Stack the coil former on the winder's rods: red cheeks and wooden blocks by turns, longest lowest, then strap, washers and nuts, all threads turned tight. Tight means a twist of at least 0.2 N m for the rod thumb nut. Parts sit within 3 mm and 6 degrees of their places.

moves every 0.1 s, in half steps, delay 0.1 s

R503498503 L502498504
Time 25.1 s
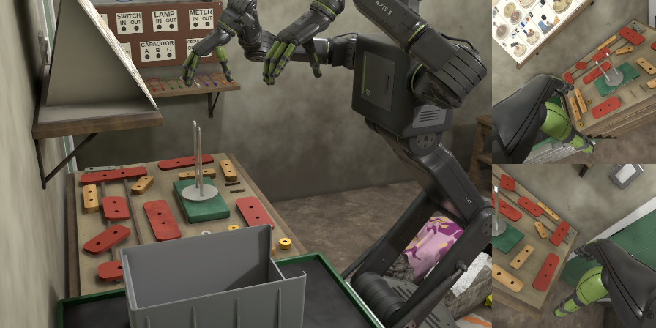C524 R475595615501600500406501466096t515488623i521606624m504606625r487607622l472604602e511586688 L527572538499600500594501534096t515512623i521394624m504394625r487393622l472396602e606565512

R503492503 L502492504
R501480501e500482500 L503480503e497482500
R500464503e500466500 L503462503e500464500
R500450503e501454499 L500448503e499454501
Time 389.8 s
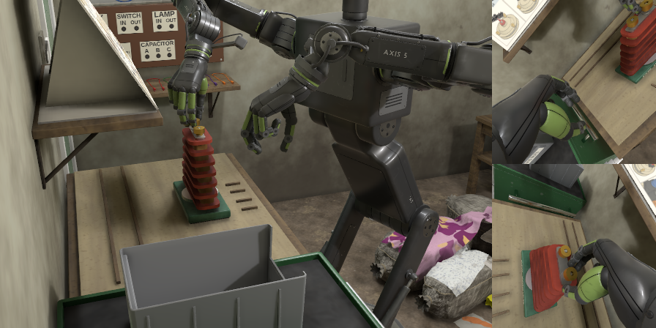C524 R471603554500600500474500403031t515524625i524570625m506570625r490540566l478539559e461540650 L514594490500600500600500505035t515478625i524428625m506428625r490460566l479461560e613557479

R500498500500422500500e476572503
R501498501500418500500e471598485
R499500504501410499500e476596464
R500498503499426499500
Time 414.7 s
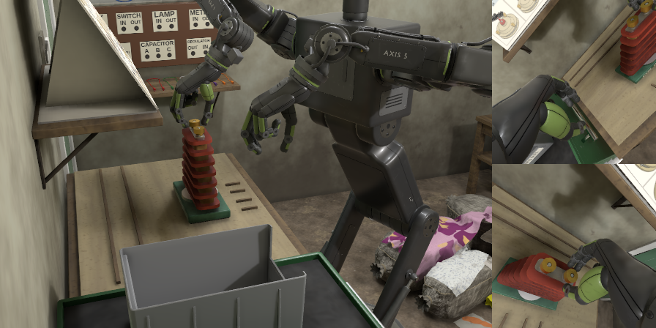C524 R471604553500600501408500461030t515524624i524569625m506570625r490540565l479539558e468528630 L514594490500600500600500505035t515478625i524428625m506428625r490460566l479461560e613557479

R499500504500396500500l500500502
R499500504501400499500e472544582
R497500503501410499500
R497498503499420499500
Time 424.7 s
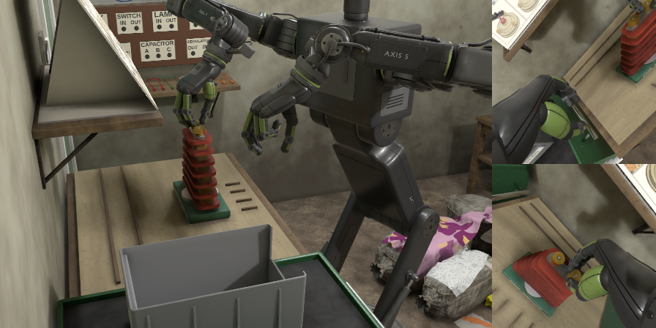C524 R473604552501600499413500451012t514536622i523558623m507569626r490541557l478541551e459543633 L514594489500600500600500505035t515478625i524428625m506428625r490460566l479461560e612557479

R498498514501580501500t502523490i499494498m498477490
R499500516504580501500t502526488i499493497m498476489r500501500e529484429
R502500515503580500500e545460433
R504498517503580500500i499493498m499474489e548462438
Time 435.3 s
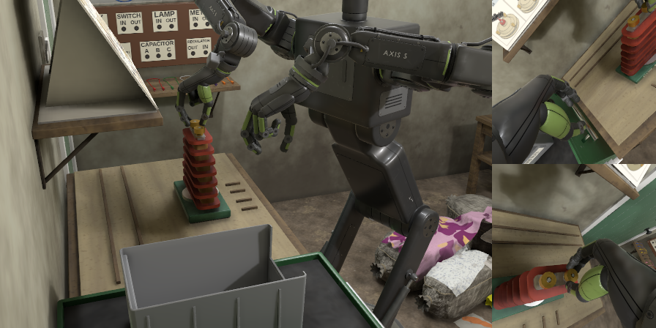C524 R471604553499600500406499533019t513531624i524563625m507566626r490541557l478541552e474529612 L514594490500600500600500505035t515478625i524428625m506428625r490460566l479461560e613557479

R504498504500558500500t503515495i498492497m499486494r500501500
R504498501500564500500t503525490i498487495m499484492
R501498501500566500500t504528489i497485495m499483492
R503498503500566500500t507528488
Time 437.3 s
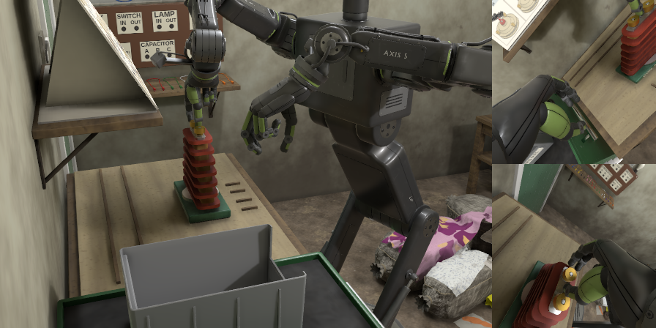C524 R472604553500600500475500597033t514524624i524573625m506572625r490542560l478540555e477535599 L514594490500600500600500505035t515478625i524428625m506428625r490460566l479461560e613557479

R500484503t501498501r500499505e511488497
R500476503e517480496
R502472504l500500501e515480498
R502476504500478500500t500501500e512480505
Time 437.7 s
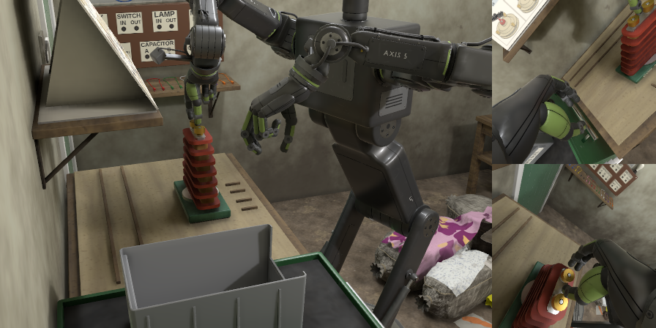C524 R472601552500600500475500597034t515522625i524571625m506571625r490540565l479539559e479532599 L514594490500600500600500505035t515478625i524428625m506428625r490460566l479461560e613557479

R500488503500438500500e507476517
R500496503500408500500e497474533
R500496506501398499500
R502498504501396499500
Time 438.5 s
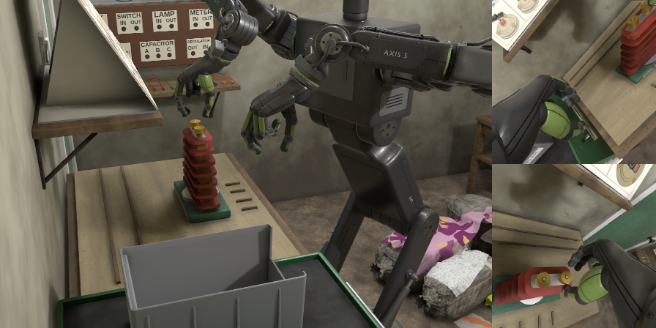C524 R472598552500600500401500515033t515523625i524571625m506571625r490540566l478539559e475525617 L514594490500600500600500505035t515478625i524428625m506428625r490460566l479461560e613557479

R510498471500480500500
R507500474500482500500
R506500478500480500500
R506504481499480499500
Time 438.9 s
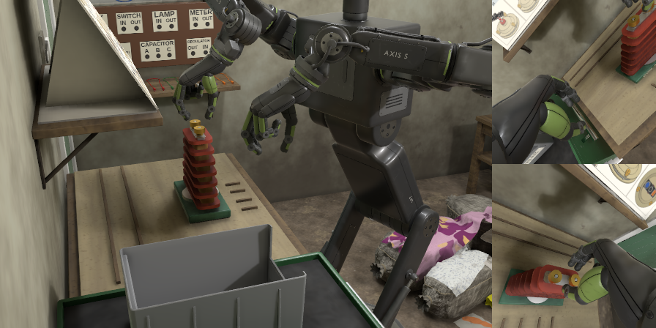C524 R474598545500600501400500498033t515523625i524571625m506571625r490540566l478539559e475526614 L514594490500600500600500505035t515478625i524428625m506428625r490460566l479461560e613557479

R508508483499484499500
R506508487500488500500
hold
hold
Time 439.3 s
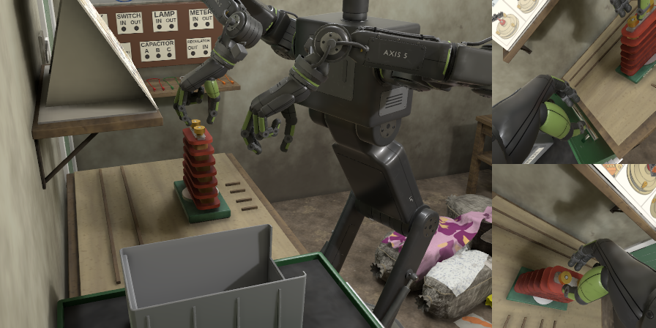C524 R475599541500600501401500487033t515523625i524571625m506571625r490540566l478539559e475527613 L514594490500600500600500505035t515478625i524428625m506428625r490460566l479461560e613557479

hold
hold
hold
hold
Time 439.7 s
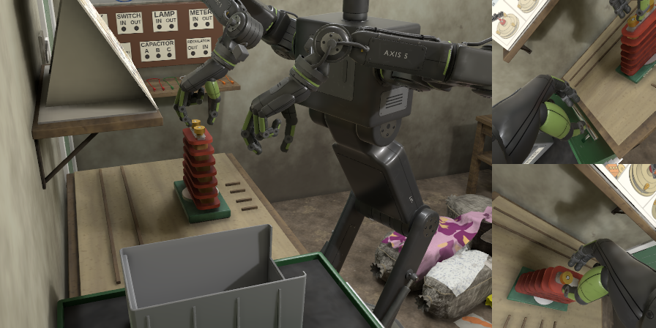C524 R475599541500600501401500487033t515523625i524571625m506571625r490540566l478539559e475527613 L514594490500600500600500505035t515478625i524428625m506428625r490460566l479461560e613557479

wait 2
R503506506
R503516508
R502520507
R502516504
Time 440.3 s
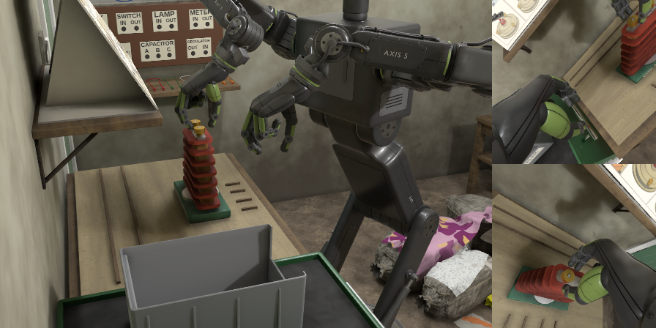C524 R475602542500600501401500487033t515523625i524571625m506571625r490540566l478539559e474528613 L514594490500600500600500505035t515478625i524428625m506428625r490460566l479461560e613557479

R500508503
R500502503
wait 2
Rt500506500i500496500m500495500
hold
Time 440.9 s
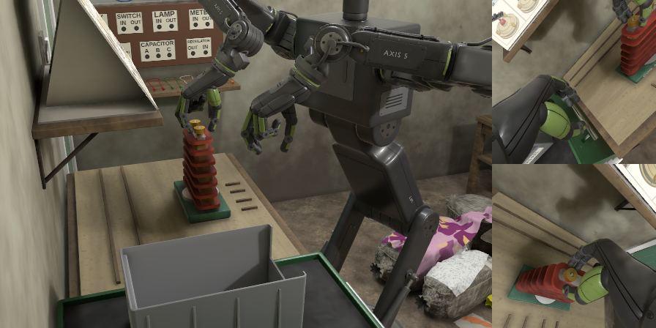C524 R475604542500600501401500487033t515523625i524571625m506571625r490540566l478539559e474529612 L514594490500600500600500505035t515478625i524428625m506428625r490460566l479461560e613557479

Rt500506500i500496500m500495500
Rt500505500i500496500m500495500
Ri500496500
Rt501508497i500496499m500496498
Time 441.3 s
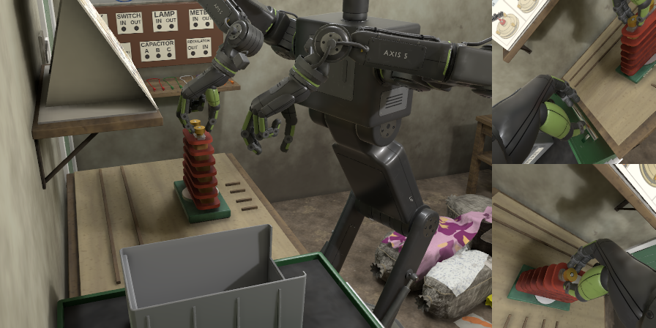C524 R475604542500600501401500487021t515529625i524566625m506566626r490540566l478539559e474529612 L514594490500600500600500505035t515478625i524428625m506428625r490460566l479461560e613557479

Rt503526490i498488496m499488494r500500498l501500498
Rt505538481i497482493m499482491r500500497
R500496503497504500500t504536483l501501497
R500496503497522500500t505536482i497481493m500483492r500500497
R501496501500540500500r500500497l501500498
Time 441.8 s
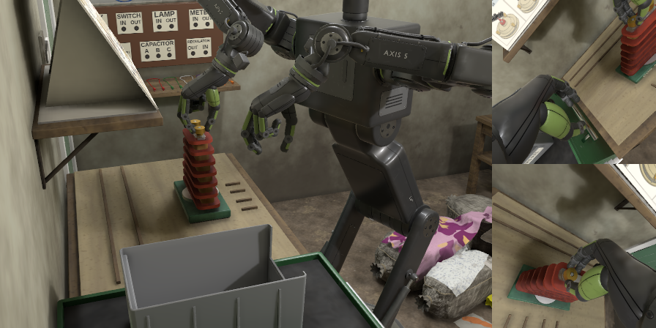C524 R475604542500600500400500490017t514533624i523565625m506563624r490540563l479540557e474529611 L514594490500600500600500505035t515478625i524428625m506428625r490460566l479461560e613557479

R501496501500550500500t506533484i498482494m500485493l500500498e525500458
R500496503500548500500t508529487i498485495m499486494r500500497l500500498
R502496504500530500500t510525490i498488496m499487495l500500498
Rt511522492i498490497m499489496r500501497l500501498
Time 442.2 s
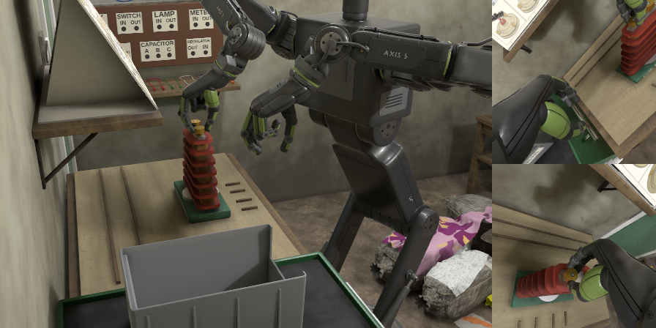C524 R475604541500600500402500520016t510533623i524564625m507565625r490540560l479540554e478529605 L514594490500600500600500505035t515478625i524428625m506428625r490460566l479461560e613557479

R502496507500502500500t510518493i498492497m500490496l500501498
Rt510516495i498493498r500501498l500501498
R500496506500506500500t509514495i498494498m499491496r500501499
R500496506500528500500t509519493i497491497m499488495l500501499
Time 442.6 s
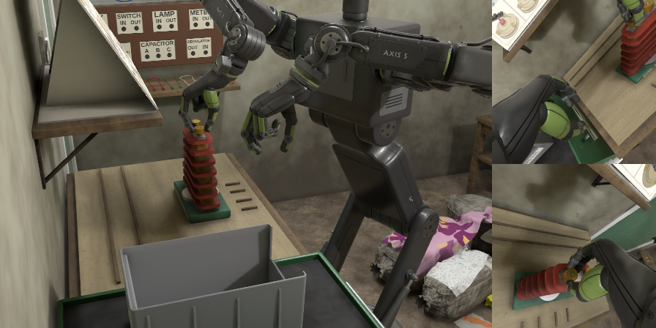C524 R475604541500600500403500525017t513533623i524564625m507565625r490541557l478541552e478530604 L514594490500600500600500505035t515478625i524428625m506428625r490460566l479461560e613557479

R502498504500552500500t509522491i497489496m499487494r500501499
R502498504500564500500t509528488i497486495m500485494r499501499
R500496500499566501500t510532485i497482493m500486493r499502499
R500496500499566501500t511533484i497481493m499486494e505536464
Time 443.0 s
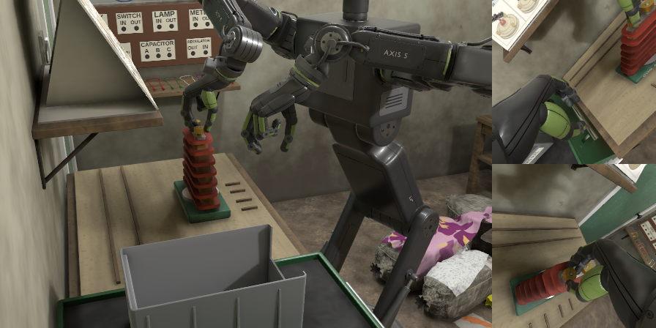C524 R476604542500600500419500559015t512533623i524565625m506562624r490542556l478542551e481533596 L514594490500600500600500505035t515478625i524428625m506428625r490460566l479461560e613557479

R500496500497566500500e494548471
R500496500499566499500t515530486m499487494e489556474
R496496499499562501500t515525489i497484495m501493497
R494496500499540501500t516519492i497486495m501501500e506514484
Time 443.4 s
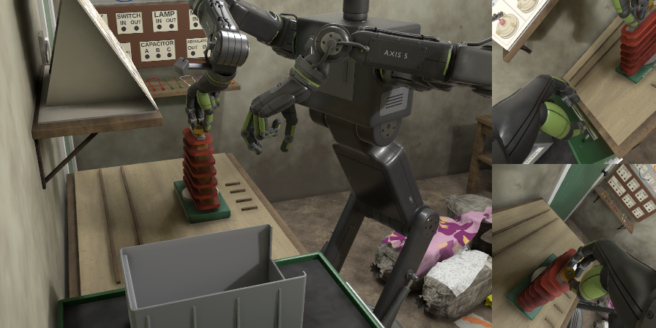C524 R476604542500600501456499590008t509537622i524566625m505555621r489543556l478542551e480543591 L514594490500600500600500505035t515478625i524428625m506428625r490460566l479461560e613557479

Rt515513495i498488496m501506503
Rt506507498i499492498m500505502
Rt505505499i499493499m500504502
Rt506505499i499494499
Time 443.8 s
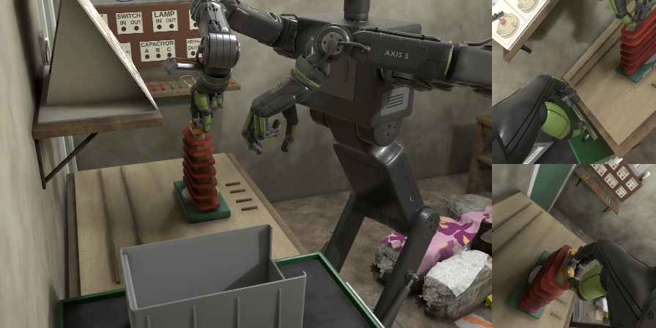C524 R477604542500600501467499594010t510537622i524567625m506558623r489543556l478542551e481543590 L514594490500600500600500505035t515478625i524428625m506428625r490460566l479461560e612557479

Rt505504499i499496499m500501500
Rt503502499i500499499m500500499
Rt501500500i500501500
Rt501498500i500503500m500502500
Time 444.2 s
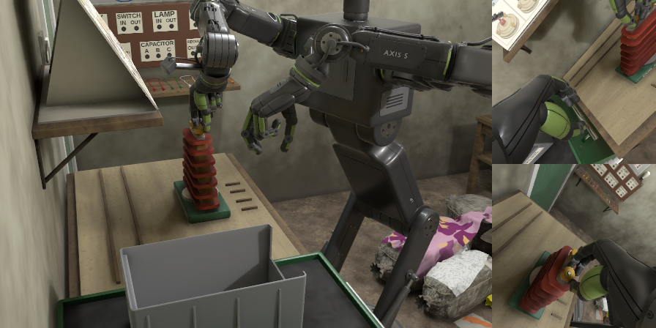C524 R476604542500600501467499594013t508535622i524568625m506560623r489543556l478542551e481543590 L514594490500600500600500505035t515478625i524428625m506428625r490460566l479461560e612557479

Rt501496500i500505500m500505500
Rt504487501i500509500m500512502r500498504l501498503
R497498503t507485501i500505500m501513502r500499503l500499503
Rt506489501i500499500r500498507l501498505
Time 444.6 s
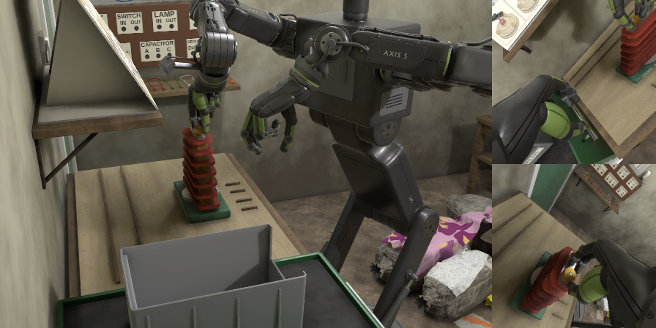C524 R475603541500600500467500594034t512524623i524575625m506570624r490542559l478541553e481543590 L514594490500600500600500505035t515478625i524428625m506428625r490460566l479461560e612557479

Rt503497501i500497500m500502501r500499504l500499503
Rr500500504l500500502
R502494504r500500502l500500502
R499480507r500500502e507486501
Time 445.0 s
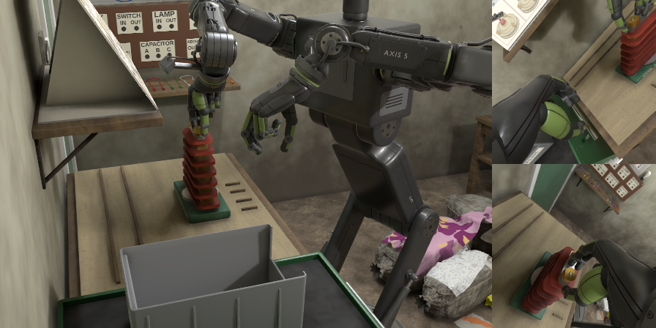C524 R475603541500600500467500594037t515521624i524572625m506573625r490541563l478540557e481542591 L514594490500600500600500505035t515478625i524428625m506428625r490460566l479461560e613557479

R499464513500498500500r500500502e512470508
R498458526500492500500r500500502l501500502e504462522
R498460541500486500500e498454538
R493468564500480500500r500499501e500434557
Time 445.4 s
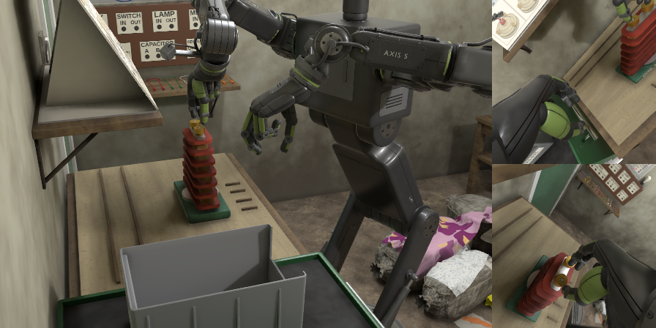C524 R475596546500600500461500592036t515521624i524572625m506573625r490541566l479540559e481534596 L514594490500600500600500505035t515478625i524428625m506428625r490460566l479461560e613557479

R492476584500474500500l500499501e497430575
R491484597500470500500e485446589
R491490602501466499500e486454596
R490492604501466499500e494456599
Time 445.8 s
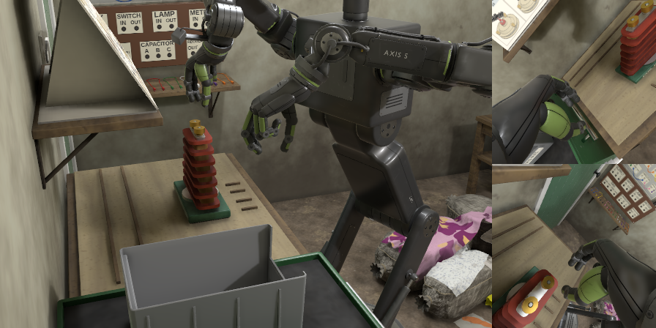C524 R473592565500600500442500581036t515521624i524572625m506573625r490540566l478539560e479521615 L514594490500600500600500505035t515478625i524428625m506428625r490460566l479461560e613557479

R492494601501466499500e491468602
R494496597503468500500
R495496587501472501500
R495498568500478500500
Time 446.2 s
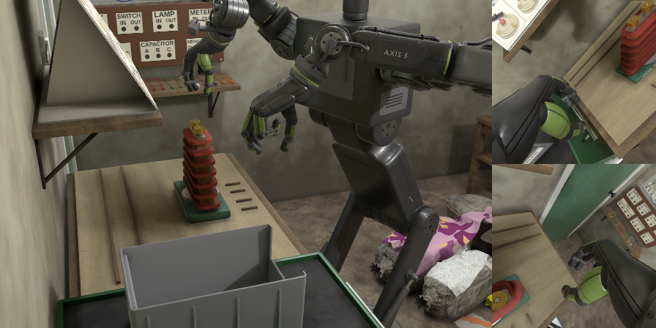C524 R472592583500600500426500567036t515521624i524572625m506573625r490540566l478539560e477516632 L514594490500600500600500505035t515478625i524428625m506428625r490460566l479461560e613557479

R497498551501484499500
R499498528503492500500
R499498510
R501500501500500500500
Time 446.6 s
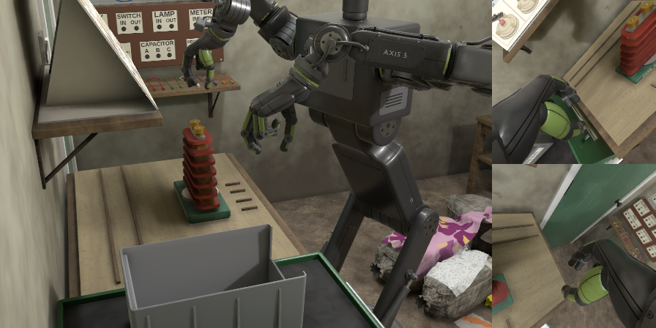C524 R471591592500600500419500559036t515521624i524572625m506573625r490540566l478539560e476517645 L514594490500600500600500505035t515478625i524428625m506428625r490460566l479461560e613557479

hold
R500498503
hold
hold
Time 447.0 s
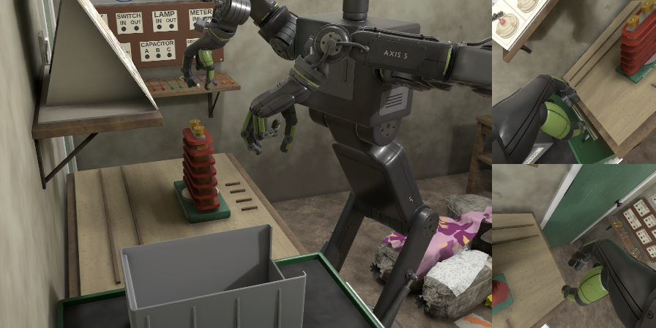C524 R471592592500600500419500559036t515521624i524572625m506573625r490540566l478539560e476517646 L514594490500600500600500505035t515478625i524428625m506428625r490460566l479461560e613557479

hold
hold
hold
hold
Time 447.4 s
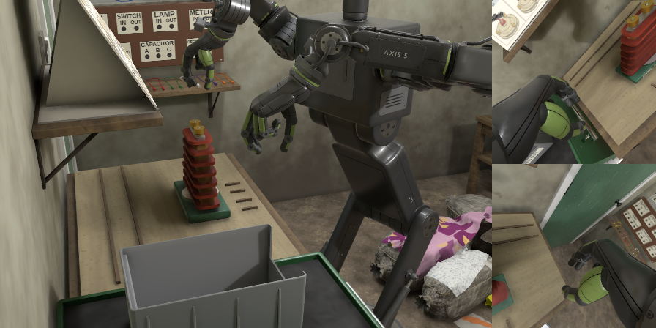C524 R471592592500600500419500559036t515521624i524572625m506573625r490540566l478539560e476517646 L514594490500600500600500505035t515478625i524428625m506428625r490460566l479461560e613557479

hold
hold
hold
hold
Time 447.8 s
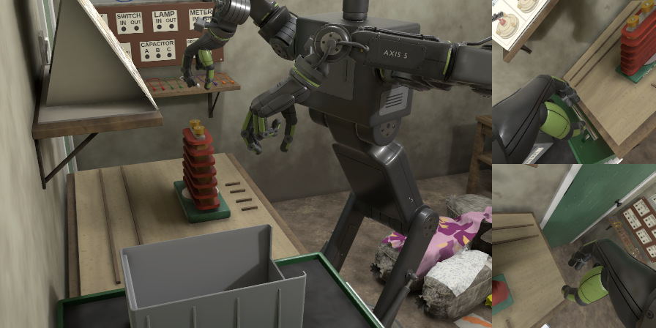C524 R471592592500600500419500559036t515521624i524572625m506573625r490540566l478539560e476517646 L514594490500600500600500505035t515478625i524428625m506428625r490460566l479461560e613557479

done
